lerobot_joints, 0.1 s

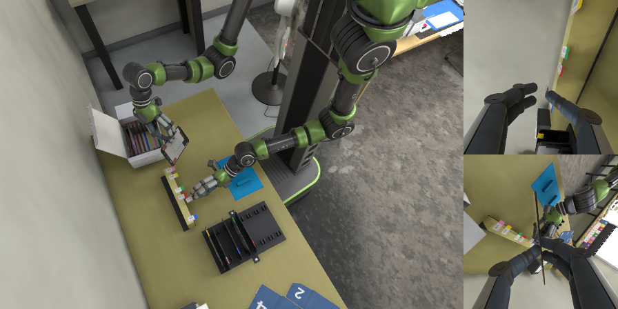R joints -6 20 101 15 -102 -118, 559 -40 1033, -21 70 -68, -67 40 62, 0, tips 0 -7 145, 12 7 146, -12 7 146. L joints -18 -14 96 -26 -37 36, 571 145 893, 100 6 -1, -1 -3 -100, 13, tips 0 17 145, 12 -14 146, -12 -14 146. Torso joints 682. Base. Camera 673 537 1963, -25 -38 -89, -84 55 0
{"right_j1.pos": -6.3, "right_j2.pos": 20.2, "right_j3.pos": 100.8, "right_j4.pos": 14.6, "right_j5.pos": -102.4, "right_j6.pos": -118.2, "right_grip.pos": 0, "right_thumb_x.pos": 0.0, "right_thumb_y.pos": -6.7, "right_thumb_z.pos": 144.9, "right_index_x.pos": 11.5, "right_index_y.pos": 7.1, "right_index_z.pos": 145.5, "right_middle_x.pos": -11.5, "right_middle_y.pos": 7.0, "right_middle_z.pos": 146.4, "left_j1.pos": -18.0, "left_j2.pos": -13.9, "left_j3.pos": 95.9, "left_j4.pos": -25.6, "left_j5.pos": -37.0, "left_j6.pos": 36.2, "left_grip.pos": 11, "left_thumb_x.pos": 0.0, "left_thumb_y.pos": 16.8, "left_thumb_z.pos": 145.2, "left_index_x.pos": 11.5, "left_index_y.pos": -13.6, "left_index_z.pos": 146.4, "left_middle_x.pos": -11.5, "left_middle_y.pos": -13.6, "left_middle_z.pos": 146.5, "t1.pos": 682.4, "forward.pos": 0.0, "left.pos": 0.0, "turn_left.pos": 0.0}

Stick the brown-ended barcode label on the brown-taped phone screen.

{"right_j1.pos": -8.2, "right_j2.pos": 21.1, "right_j3.pos": 97.5, "right_j4.pos": 13.9, "right_j5.pos": -99.4, "right_j6.pos": -117.1, "right_grip.pos": 0, "right_thumb_x.pos": 0.0, "right_thumb_y.pos": 11.7, "right_thumb_z.pos": 135.4, "right_index_x.pos": 11.5, "right_index_y.pos": -9.4, "right_index_z.pos": 136.9, "right_middle_x.pos": -11.5, "right_middle_y.pos": -10.2, "right_middle_z.pos": 138.0, "left_j1.pos": -20.7, "left_j2.pos": -17.3, "left_j3.pos": 101.5, "left_j4.pos": -26.2, "left_j5.pos": -36.1, "left_j6.pos": 46.5, "left_grip.pos": 12, "left_thumb_x.pos": 0.0, "left_thumb_y.pos": 17.6, "left_thumb_z.pos": 145.2, "left_index_x.pos": 11.5, "left_index_y.pos": -14.0, "left_index_z.pos": 146.4, "left_middle_x.pos": -11.5, "left_middle_y.pos": -13.8, "left_middle_z.pos": 146.5, "t1.pos": 682.4, "forward.pos": 0.0, "left.pos": -0.2, "turn_left.pos": 0.0}
